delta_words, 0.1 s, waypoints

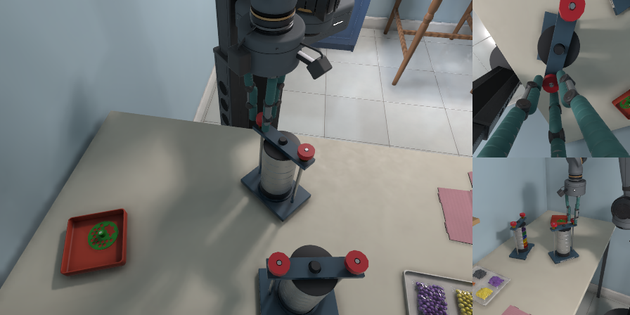R 46 435 415, 0 100 0, 12 1 -99, 29. Base. Camera 657, -2 81 59, 100 2 0

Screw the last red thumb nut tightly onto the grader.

R down 5 near 2 cw 12 close 3 B500500500
